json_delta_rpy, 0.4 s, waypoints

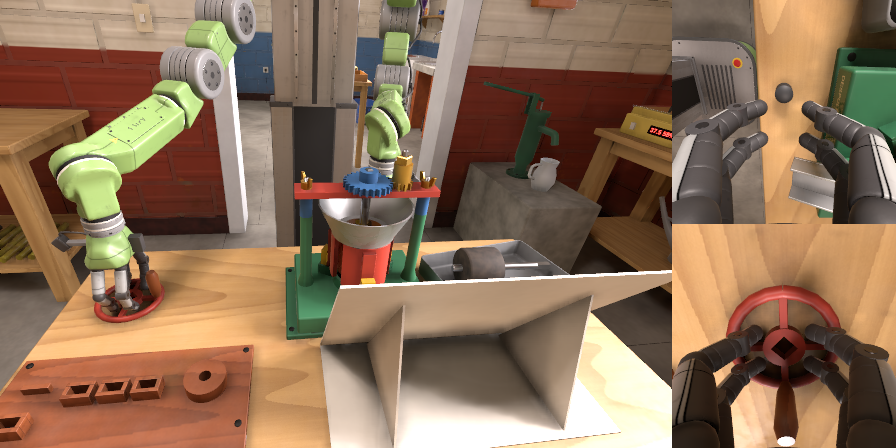R 502 -400 18, -1 0 -100, -100 0 1, 40, tips 19 -27 146, 18 28 146, -18 28 146, -18 -27 147. L 363 116 68, 0 0 -100, 100 1 0, 32, tips 19 24 146, 18 -24 147, -18 -24 147, -18 24 146. Base. Camera 1051 -90 490, -85 14 -50, 13 99 5

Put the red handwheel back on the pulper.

{"right": {"position": {"x": -0.5, "y": -0.2, "z": -3.8}, "rotation": {"roll": -0.3, "pitch": -0.2, "yaw": 0.0}, "grip": 0.30, "thumb": {"thumb_x": 0.0, "thumb_y": 1.9, "thumb_z": 0.0}, "index": {"index_x": 0.0, "index_y": -1.8, "index_z": 0.0}, "middle": {"middle_x": 0.0, "middle_y": -1.8, "middle_z": 0.0}, "ring": {"ring_x": 0.0, "ring_y": 2.3, "ring_z": 0.0}}, "left": {"position": {"x": -0.3, "y": 0.1, "z": 0.0}, "grip": 0.26, "thumb": {"thumb_x": 0.0, "thumb_y": 0.2, "thumb_z": 0.1}, "index": {"index_x": 0.0, "index_y": -0.3, "index_z": 0.1}, "middle": {"middle_x": 0.0, "middle_y": -0.3, "middle_z": 0.1}, "ring": {"ring_x": 0.0, "ring_y": 0.3, "ring_z": 0.1}}}
